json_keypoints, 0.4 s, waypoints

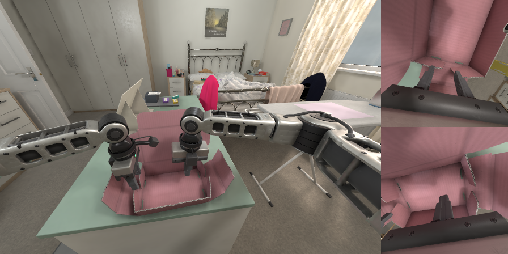R 428 -44 83, 0 9 -100, 5 -99 -9, 0. L 425 132 81, 2 -4 -100, -100 -5 -2, 48. Base. Head -8 32. Camera 127 -13 460, 84 -12 -53, -14 -99 0
{"right": {"points": [427.5, -54.0, 203.0, 427.0, -33.7, 84.3, 428.0, -53.6, 82.6]}, "left": {"points": [422.2, 136.6, 200.9, 391.0, 130.6, 80.3, 458.7, 134.0, 81.7]}, "base": [0.0, 0.0, 0.000], "head": [-0.140, 0.560]}

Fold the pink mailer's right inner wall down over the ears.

{"right": {"points": [431.0, -97.4, 254.7, 430.0, -72.1, 137.0, 430.8, -91.9, 134.4]}, "left": {"points": [421.1, 135.4, 186.4, 386.1, 129.5, 66.4, 456.6, 133.1, 66.5]}}
